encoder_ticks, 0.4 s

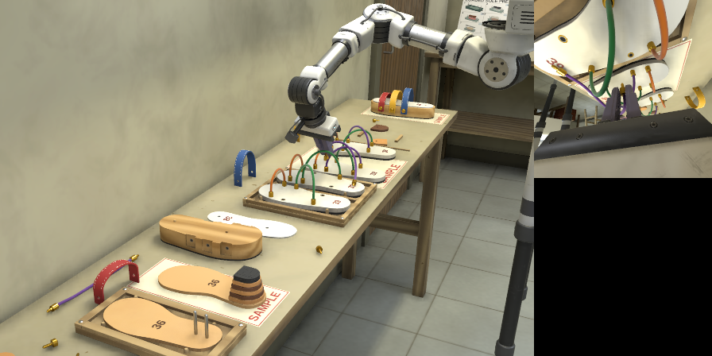R joints 13 104 -110 100 -77 100 3, 649 165 98, -10 -52 -85, 98 -20 1, 11. Torso joints 676. Base. Camera 74 1677 659, 42 -83 -37, -89 -45 0
2200,3237,795,3187,1174,3184,2084,11,676,0,0,2048

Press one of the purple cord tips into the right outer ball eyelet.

2127,3199,757,3065,1156,3199,2040,0,676,0,0,2048
